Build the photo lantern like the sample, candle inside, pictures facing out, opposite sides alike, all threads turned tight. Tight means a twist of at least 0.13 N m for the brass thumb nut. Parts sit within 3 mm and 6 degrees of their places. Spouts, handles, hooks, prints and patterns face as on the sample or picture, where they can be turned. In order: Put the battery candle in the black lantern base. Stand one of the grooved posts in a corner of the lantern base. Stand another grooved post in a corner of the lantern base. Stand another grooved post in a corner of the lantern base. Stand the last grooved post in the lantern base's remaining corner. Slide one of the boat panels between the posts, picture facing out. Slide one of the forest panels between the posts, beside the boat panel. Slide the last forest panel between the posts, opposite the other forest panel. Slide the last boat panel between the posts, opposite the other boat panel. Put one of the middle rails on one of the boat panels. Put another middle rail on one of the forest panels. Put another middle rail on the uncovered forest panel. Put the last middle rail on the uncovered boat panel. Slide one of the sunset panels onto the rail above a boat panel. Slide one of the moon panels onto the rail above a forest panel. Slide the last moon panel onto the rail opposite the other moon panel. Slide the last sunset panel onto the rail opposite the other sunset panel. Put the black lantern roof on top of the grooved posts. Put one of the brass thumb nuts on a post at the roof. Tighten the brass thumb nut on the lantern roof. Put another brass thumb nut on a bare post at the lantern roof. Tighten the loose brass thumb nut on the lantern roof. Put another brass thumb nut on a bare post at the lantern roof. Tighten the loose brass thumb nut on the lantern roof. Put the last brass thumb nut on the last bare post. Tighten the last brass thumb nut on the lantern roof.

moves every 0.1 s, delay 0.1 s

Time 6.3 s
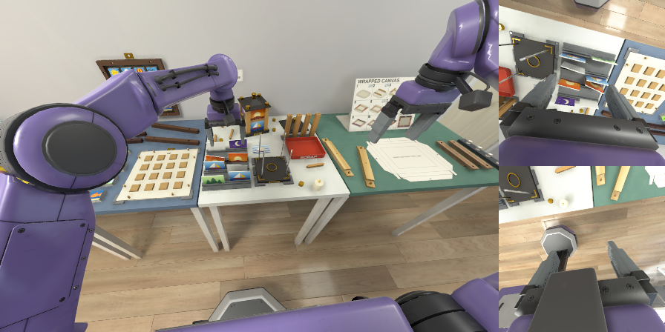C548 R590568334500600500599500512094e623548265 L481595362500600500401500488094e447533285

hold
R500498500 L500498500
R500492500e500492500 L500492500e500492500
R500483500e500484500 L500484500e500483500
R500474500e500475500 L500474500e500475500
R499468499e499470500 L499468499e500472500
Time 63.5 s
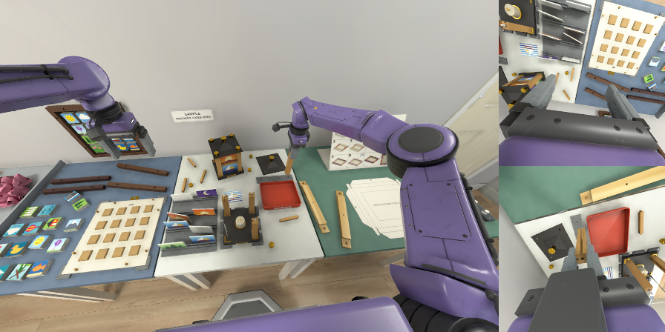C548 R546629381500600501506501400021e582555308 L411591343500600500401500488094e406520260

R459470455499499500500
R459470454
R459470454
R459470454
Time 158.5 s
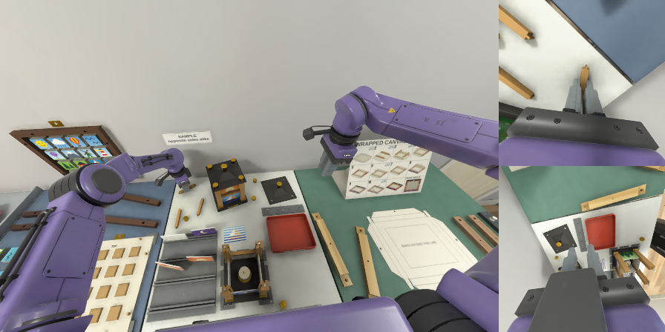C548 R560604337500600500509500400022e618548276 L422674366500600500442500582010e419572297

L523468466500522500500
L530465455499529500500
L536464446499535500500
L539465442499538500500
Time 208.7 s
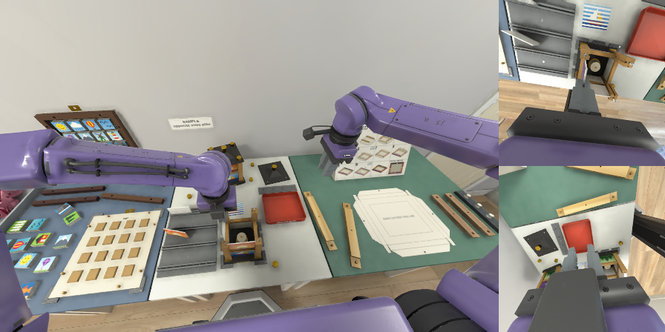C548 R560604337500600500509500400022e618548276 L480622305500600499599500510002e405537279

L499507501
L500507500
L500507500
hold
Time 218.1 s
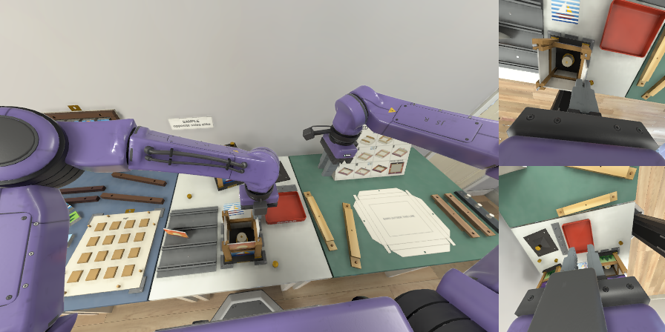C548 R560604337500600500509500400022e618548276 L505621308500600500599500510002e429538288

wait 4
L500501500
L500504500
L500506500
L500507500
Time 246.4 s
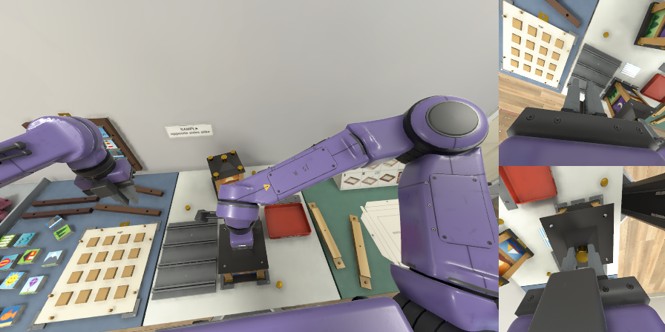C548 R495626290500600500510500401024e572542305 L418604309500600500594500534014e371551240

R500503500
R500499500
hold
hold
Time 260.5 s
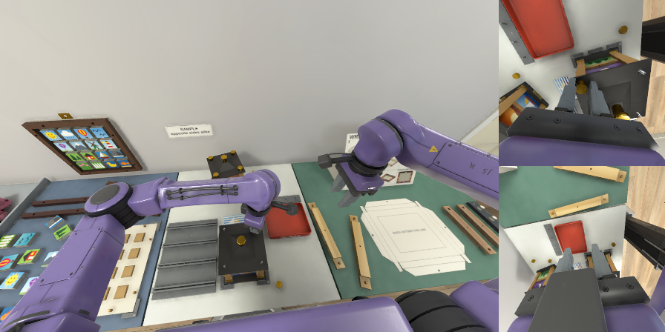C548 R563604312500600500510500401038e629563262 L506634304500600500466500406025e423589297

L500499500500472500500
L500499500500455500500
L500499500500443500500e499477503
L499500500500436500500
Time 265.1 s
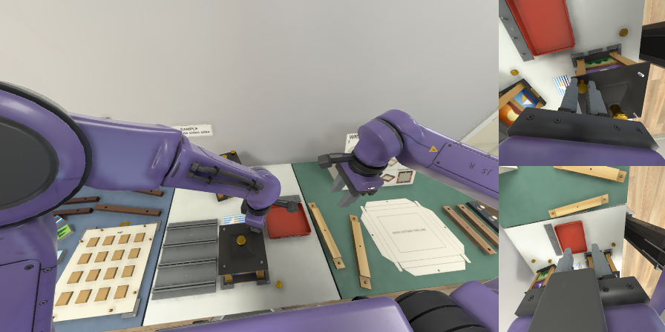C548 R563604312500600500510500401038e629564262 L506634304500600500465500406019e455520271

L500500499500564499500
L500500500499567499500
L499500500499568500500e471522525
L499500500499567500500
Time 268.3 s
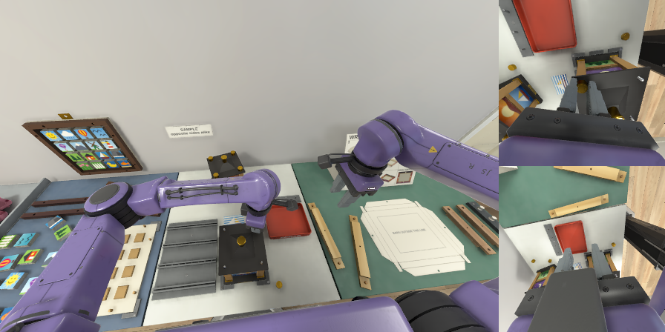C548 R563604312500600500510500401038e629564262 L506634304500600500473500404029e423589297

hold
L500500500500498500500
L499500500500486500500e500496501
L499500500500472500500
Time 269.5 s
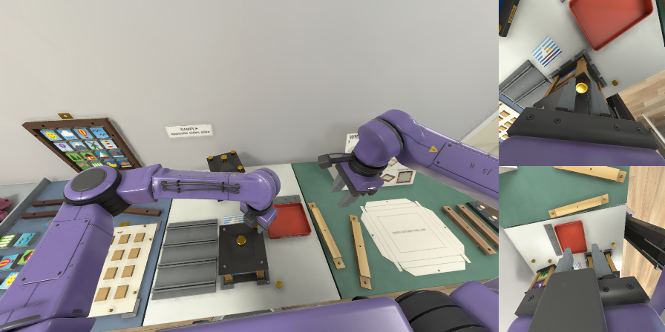C548 R563604312500600500510500401038e629564262 L506634304500600500584500445025e422575298

L500500500500433500500e501475498
L500500500500432500500e504474498
L500499500500432500500
L500499500500432500500e504472496
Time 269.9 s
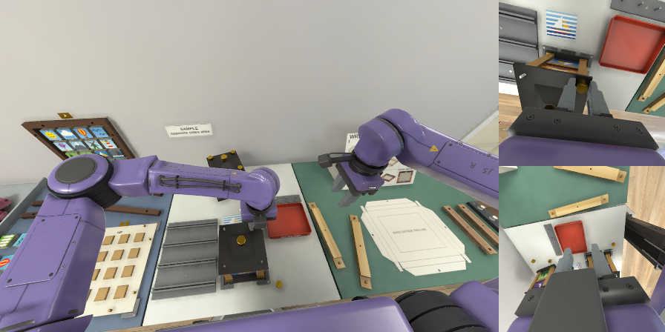C548 R563603312500600500510500401038e629564262 L506633304500600500598500521025e423566298

L499500500500433500500
L499500499500433500500e508475495
L500499500500433500500
L500499500500433500500e510474493
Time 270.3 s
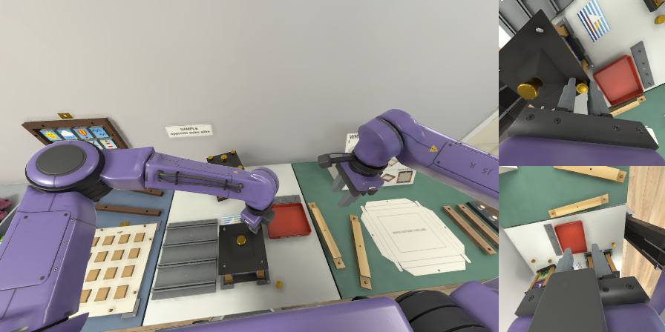C548 R563604312500600500510500401038e629563262 L506633304500600500553500585025e425557296

L500500500500433500500
L500500500500433500500e512473491
L500500500500432500500
L500499500500432500500e514473489
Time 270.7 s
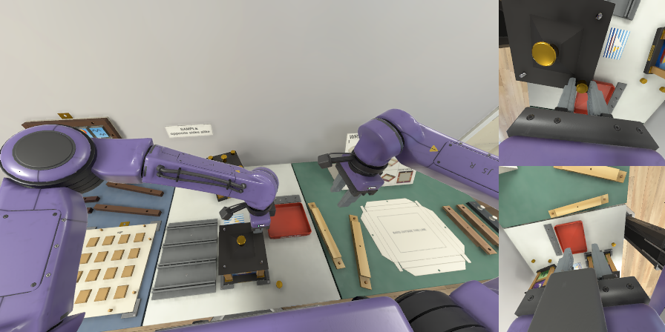C548 R563604312500600500510500401038e629563262 L506633304500600500477500597025e428547293

L499499500500432500500
L500500500500433500500
L500500500500433500500e519473484
L500500500500433500500
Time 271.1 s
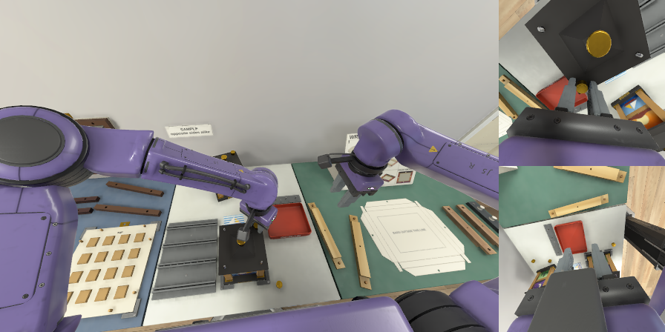C548 R563604312500600500510500401038e629564262 L506634304500600500414500551025e434538289

L500499500500433500500e520477482
L499500500500433500500
L500499500500433500500
L500500500500433500500e525479478
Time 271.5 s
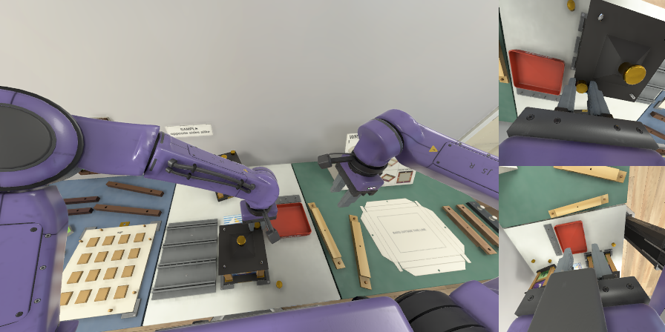C548 R563604312500600500510500401038e629563262 L506633304500600500403500474025e442529283

L500499500500433500500
L500500500500434500500
L500500500500441500500e523488479
L500500500501452500500
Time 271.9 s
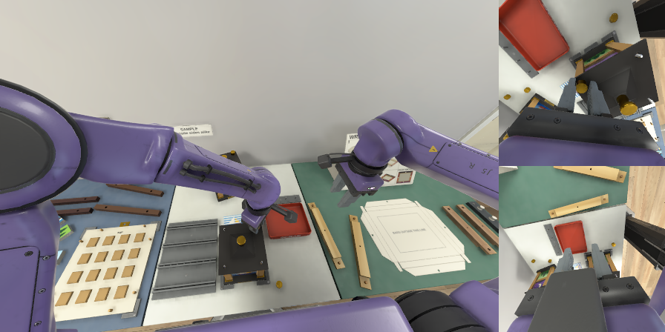C548 R563604312500600500510500401038e629563262 L506634304500600499450499413025e451522275

L500500500501470500500
L499500500
hold
L499500500500500500475
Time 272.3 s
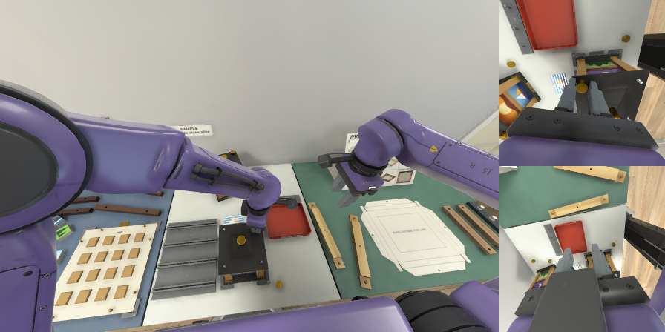C548 R563604312500600500510500401038e629563262 L506633304500600500483500401025e456520270

hold
hold
hold
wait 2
L500500499499513500500
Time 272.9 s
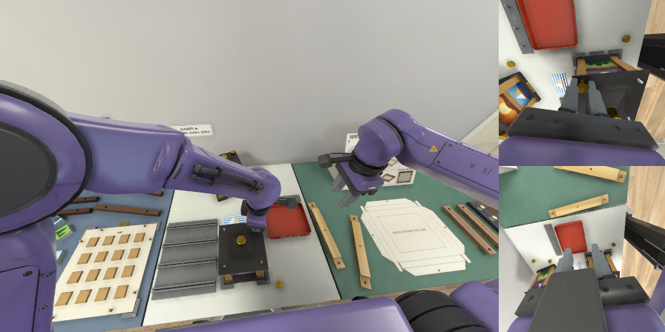C548 R563604312500600500510500401038e629563262 L506633304500600500483500401019e456520270

L500500499499528500500
L500500499499546500500e478509519
L500500499499557500500
L500500499499564500500
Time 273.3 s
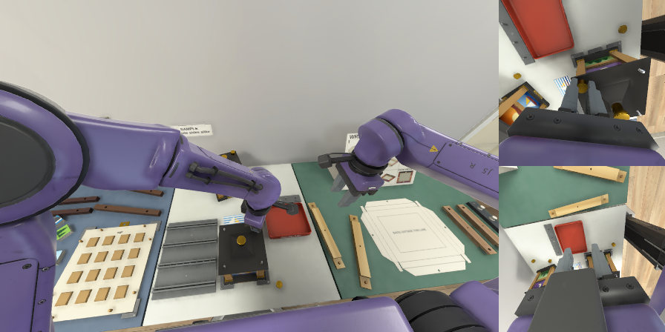C548 R563604312500600500510500401038e629563262 L506633304500600500458500409019e453521272

L500500499499567500500e470520526
L500500499499568500500
L500500499499568500500
L499500500499567500500e473526523
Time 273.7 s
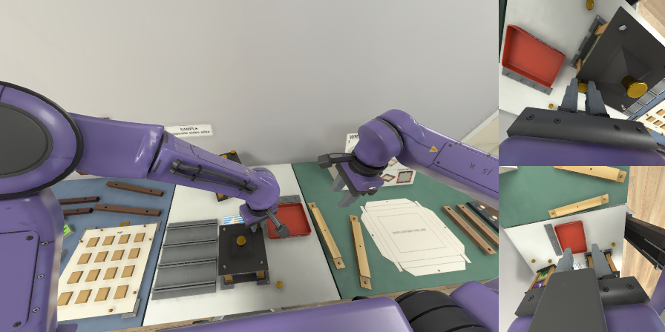C548 R563604312499600500510500401038e629564262 L506634304500600501407500464019e444527281

L499500500499567500500
L499500499499567500500e476530520
L500500499499567500500
L500500499499567500500e481530516
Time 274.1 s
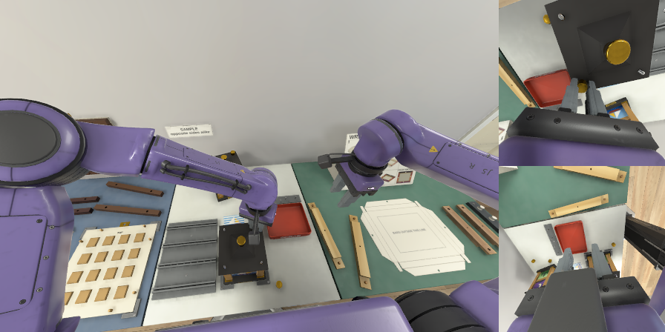C548 R563604312499600500510500401038e629564262 L506634304500600501409500542019e435535288

L500500499499567500500
L500500499500567500500e484531513
L500500500500567500500
L499500500500568500500e487531510
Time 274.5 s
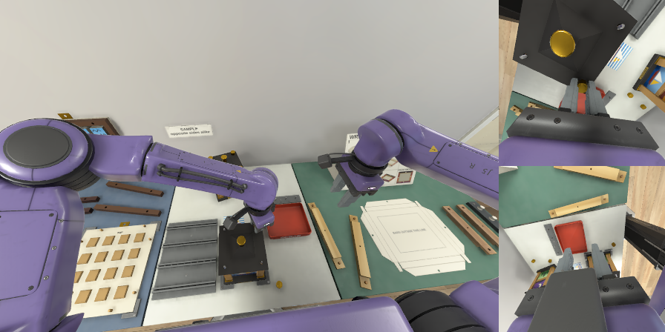C548 R563604312499600500510500401038e629564262 L506634304500600500466500594019e430545292

L499500500500568500500
L499500500500568500500e490530508
L499500500500567500500
L499500500500567500500e493529506
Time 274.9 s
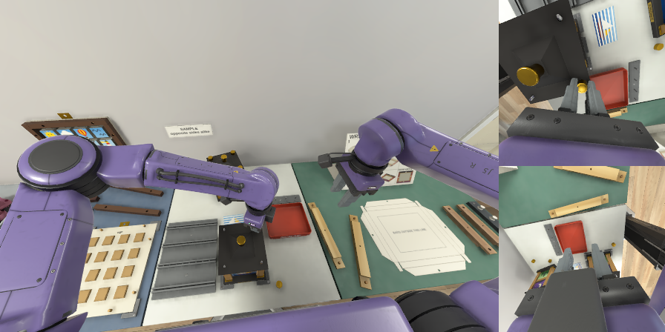C548 R563603312499600500510500401038e629563262 L506633304500600500544500590019e425555296

L500500500500567500500e494529505
L500500500500567500500
L500500500500567500500e495528503
L500500500500567500500
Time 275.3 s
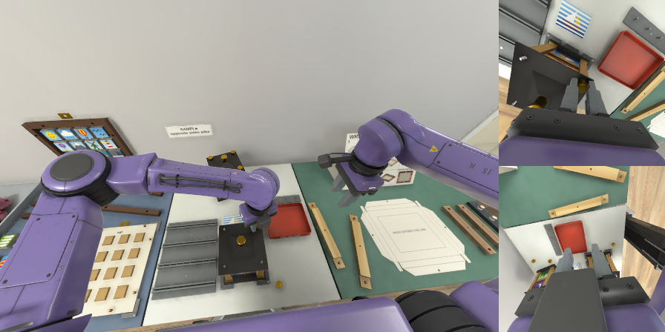C548 R563604312499600500510500401038e629563262 L506633304500600500595500532019e423565298

L500500500500568500500e498530502
L500500500500568500500
L500500500500568500500e498528500
L500500500500567500500
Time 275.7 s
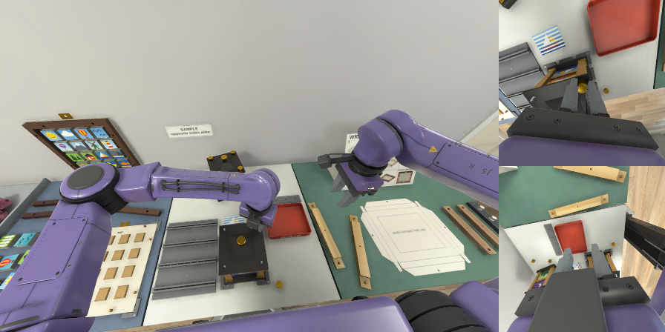C548 R563604312500600500510500401038e629564262 L506634304500600500589500454019e422575298

L500500500500567500500e501526499
L500500500500567500500e500526498
L500500500500566500500e502528497
L500500499500559500500
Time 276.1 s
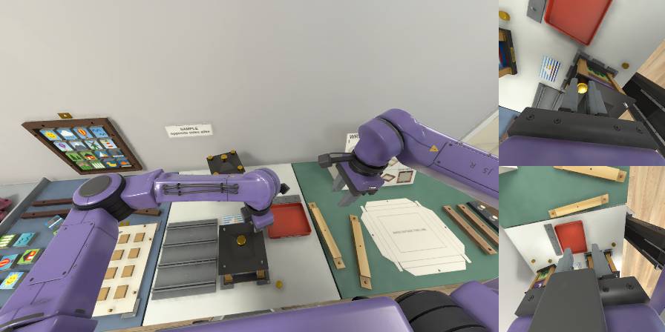C548 R563603312499600500510500401038e629563262 L506633304500600500529500404019e422582298

L500500499500548500500
L500500499500530500500
L500500499500515500500
hold
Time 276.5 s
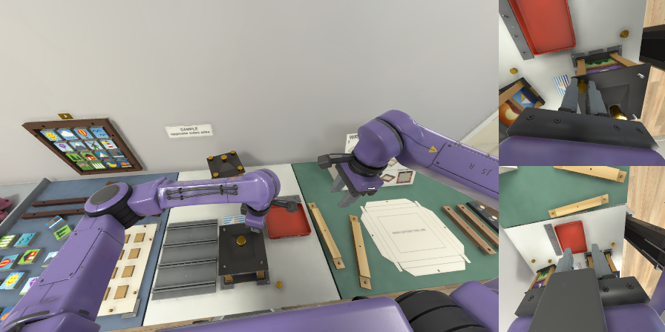C548 R563604312500600500510500401038e629564262 L506634304500600500470500405019e423589297

hold
hold
L500500499500500500510
L500500499500500500507
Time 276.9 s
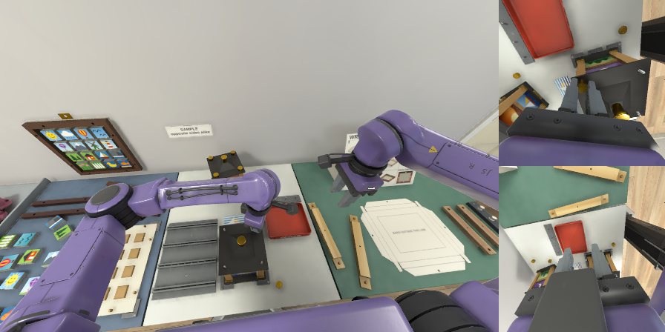C548 R563604312500600500510500401038e629564262 L506634304500600500466500406019e423590297

hold
hold
L500500501500498500500e501502500
L500500501500487500500e501497501
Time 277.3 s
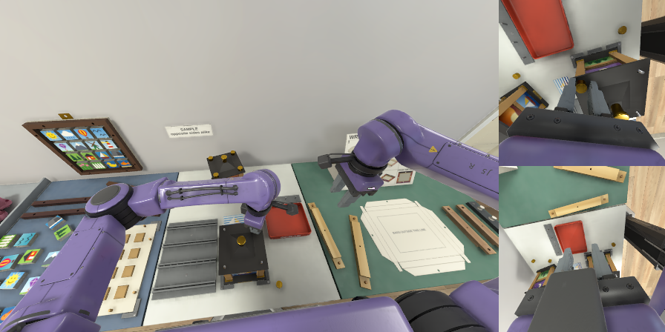C548 R563604312500600500510500401038e629564262 L506634304500600500466500406026e423590297

L500499500500474500500
L500499500500458500500e497485502
L500499500500447500500
L499499500500440500500e498478502
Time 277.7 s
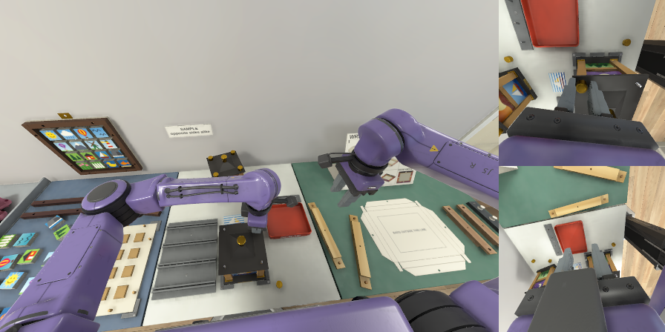C548 R563604312500600500510500401038e629563262 L506633304500600500498500400026e422587297

L499499500500438500500
L499500500500437500500e498478501
L500500500500437500500
L500500500500437500500e500476500
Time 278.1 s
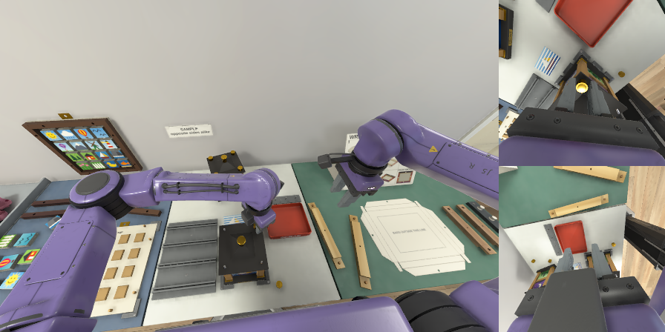C548 R563604312500600500510500401038e629564262 L506634304500600500565500424026e422579298

L500499500500437500500
L500499500500437500500e502476499
L500499500500437500500
L500500500500437500500e503477498
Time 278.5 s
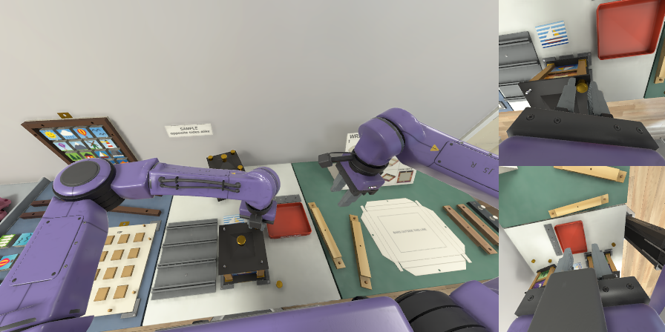C548 R563603312500600500510500401038e629563262 L506633304500600500599500489026e422570298

L500500500500437500500
L500500499500437500500e506477497
L500500499500438500500
L500500500500445500500
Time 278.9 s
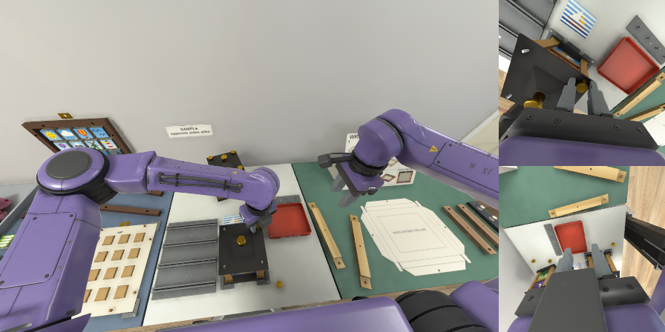C548 R563604312500600500510500401038e629563262 L506633304500600500581500559026e424562297

L500499500500455500500e505482496
L500499500500472500500
hold
hold
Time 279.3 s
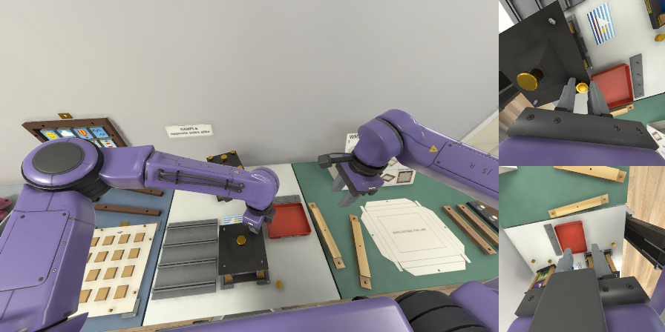C548 R563604312500600500510500401038e629563262 L506633304500600500543500590026e425555296

L499500500500500500474
hold
hold
hold
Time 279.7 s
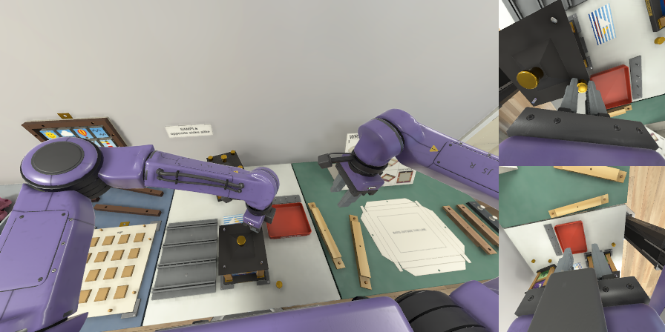C548 R563604312499600500510500401038e629563262 L506633304500600500542500591019e425555296

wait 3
L500500500500501500500
L500500500500506500500
L500500500500512500500
L499500500500519500500
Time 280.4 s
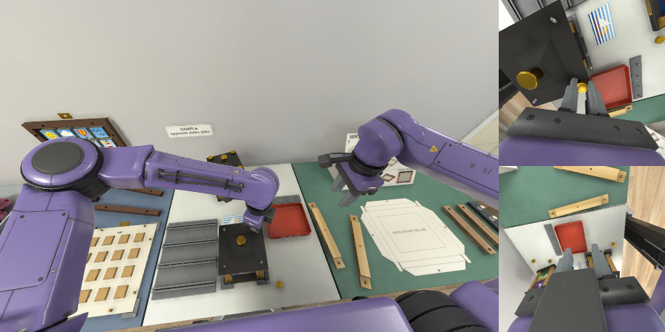C548 R563604312500600500510500401038e629563262 L506633304500600500543500590019e425555296

L499500500500524500500e497512503
L499500500500528500500
L499500500500529500500
L499500500500529500500
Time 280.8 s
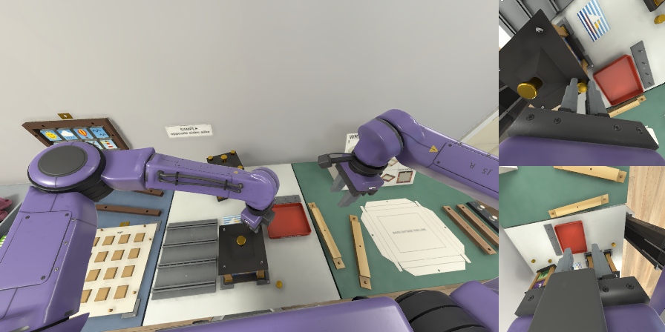C548 R563604312499600500510500401038e629564262 L506634304500600500565500576019e424558296

L500500500500528500500e497513502
L500500500500529500500
L500500500500529500500
L500500500500529500500
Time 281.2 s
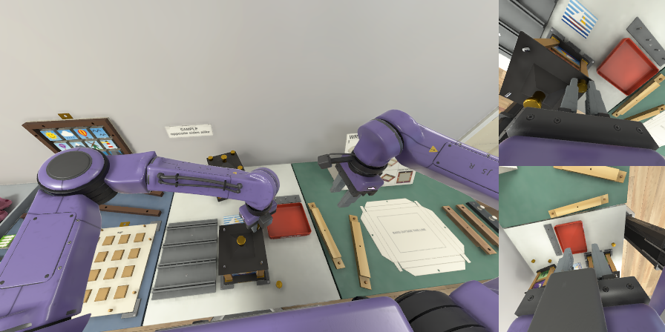C548 R563604312499600500510500401038e629564262 L506633304500600500587500550019e424562297

L500500500500528500500e498514502
L500500500500528500500
L500500500500529500500
L500500500500529500500
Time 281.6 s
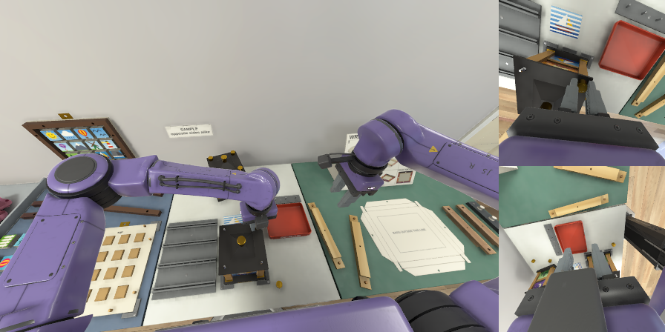C548 R563604312500600500510500401038e629564262 L506634304500600500598500518019e423567298

L500500500500529500500
L500500500500529500500e497513500
L500500500500529500500
L500500500500529500500
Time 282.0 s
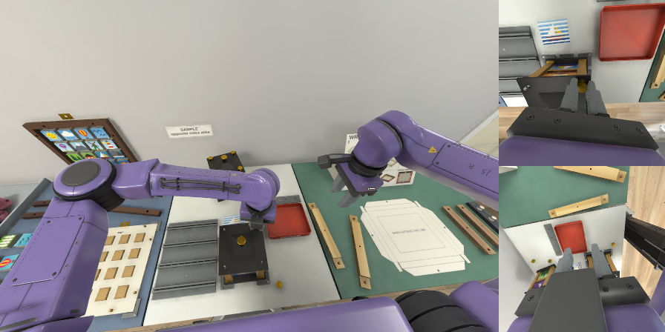C548 R563604312500600500510500401038e629564262 L506634304500600500599500483019e422570298

L500500500500528500500
L500500500500528500500e499514501
L500500500500529500500
L500500500500529500500
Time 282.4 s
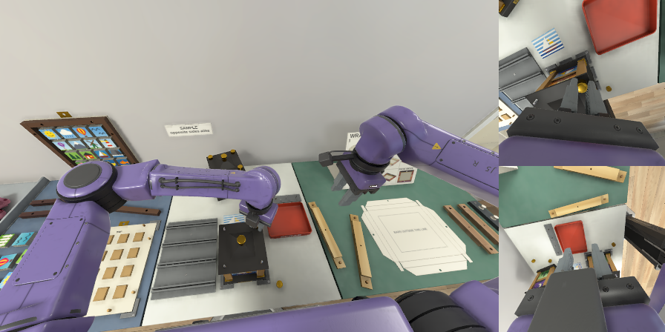C548 R563602312500600500510500401038e629563262 L506632304500600500587500451019e422572298

L500500500500529500500
L500500500500525500500
L500500500500522500500
L500500500500523500500e499513499
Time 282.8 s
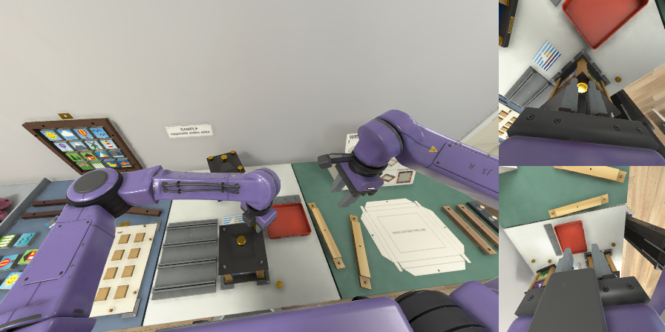C548 R563604312500600500510500401038e629564262 L506634304500600500567500426019e422577298

L500500500500526500500
L500500500500526500500
L500500500500522500500
L500500500500497500500
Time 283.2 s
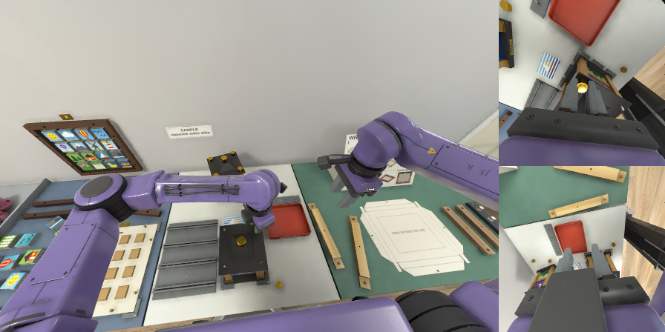C548 R563605312500600500510500401038e629564262 L506635304500600500544500410019e422582298

hold
hold
hold
hold
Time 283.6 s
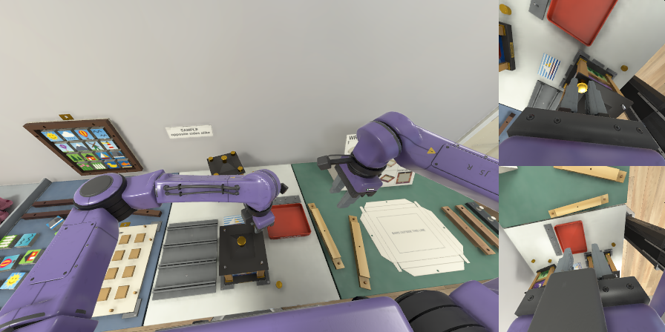C548 R563605312500600500510500401038e629564262 L506635304500600500545500411019e422581298

L500500500500498500510
L500500500500498500507
hold
hold
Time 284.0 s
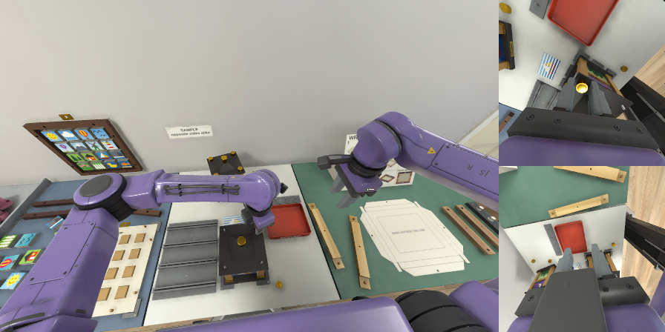C548 R563605312500600500510500401038e629564262 L506635304500600500546500411025e422581298

L500499500
L500495499e500500500
L499490499e499497500
L496481499500498500500e497489500
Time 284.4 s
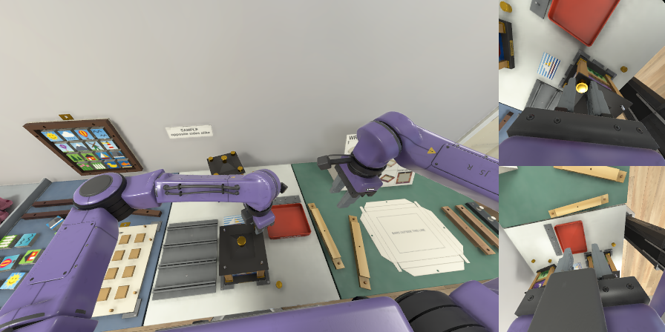C548 R563605312500600500510500401038e629564262 L506634304500600500547500412025e422581298

L490475499500496500500e491481499
L479472498500492500500e480478495
L468473497500488500500e470479491
L456478496500483500500
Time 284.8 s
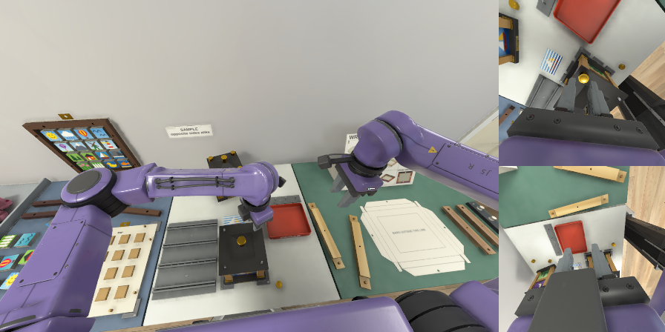C548 R563604312499600500510500401038e629564262 L503626304500600500550500413025e419576297

L449483495500479500500
L444487494499478500500
L443488494499477500500e448487468
L442487494499477501500e449491464
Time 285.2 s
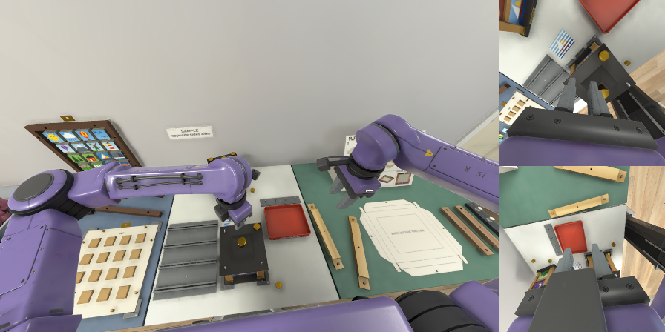C548 R563606312499600500510500401038e630565262 L487621302501600501568500427025e404571291

L443487494500477501500
L442486494500477501500
L443487494499477501500
L442487494499477501500
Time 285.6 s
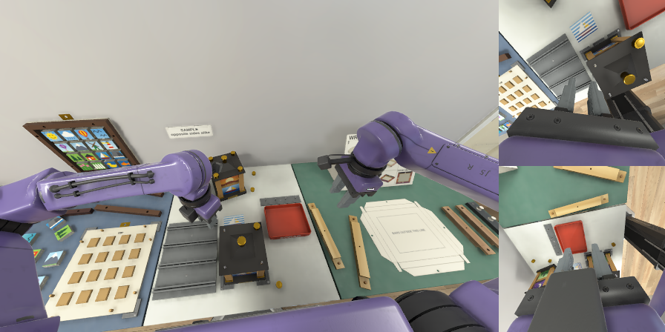C548 R563605312499600500510500401038e629564262 L468616300500600501585500447025e387567278

L443488494499477500500
L442488494500477500500e469504445
L442488494499477501500
L442487494499477501500
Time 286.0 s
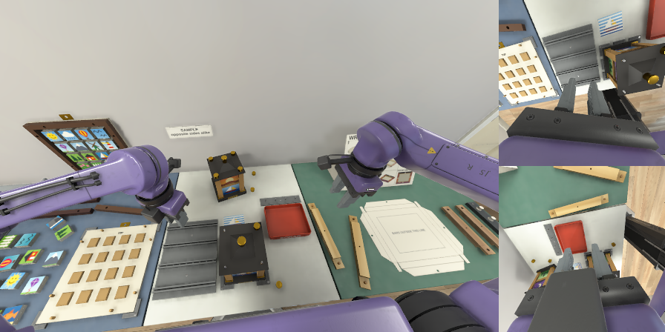C548 R563605312499600500510500401038e629564262 L448611298501600500596499472025e374565260

L443487494499477501500
L447488495500479501500
L453490495500481501500
L465493497500486501500
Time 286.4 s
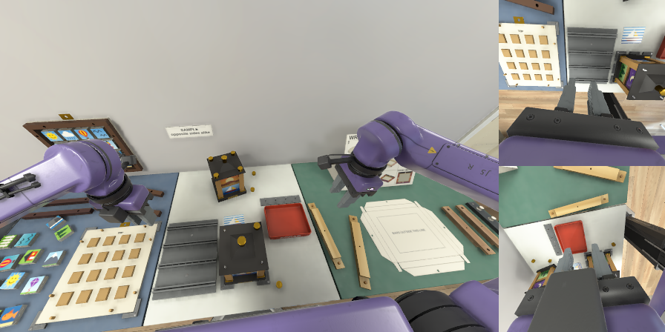C548 R563605312499600500510500401038e629564262 L429607296501600500600499499025e367568242

L476495498499490501500
L488497499
L495499500
L499500500500500500500
